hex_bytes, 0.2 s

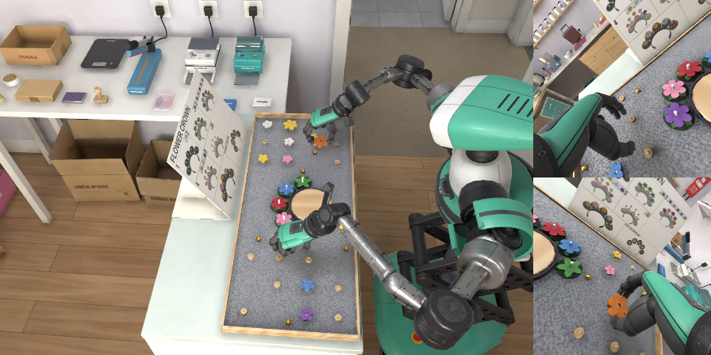R 128 1109 1101, 1 100 0, -99 1 16, 39, tips 15 19 124, 23 72 125, 7 73 125, -10 41 57, -22 40 52. L 21 1111 690, 0 100 0, 99 0 -14, 51, tips 14 -13 124, 24 -80 125, 6 -80 126, -10 -40 66, -21 -39 59. Base. Camera 1190, -3 76 65, 100 5 0

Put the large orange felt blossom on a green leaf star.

A408C87FB7EE8097B8BFA8008008008008008008008008008038117F18008008005DB8B680680D80384777A800800800800800800800800800800800800800800800800800800
